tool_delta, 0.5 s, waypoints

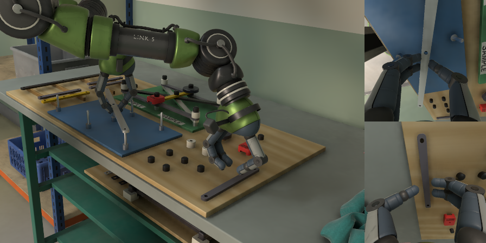R 115 385 711, -1 100 0, -72 0 69, 22, tips 0 -20 129, 12 19 131, -12 19 131. L -161 358 991, -6 100 -2, 95 6 31, 10, tips 0 13 144, 12 -14 146, -12 -14 146. Base. Camera 429, 1 37 93, 100 -4 0

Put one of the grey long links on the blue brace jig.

R501501512500500500499t500500500i500500500m500500500 L500501514500501501490t500481492i500520490m500521490 B500500500
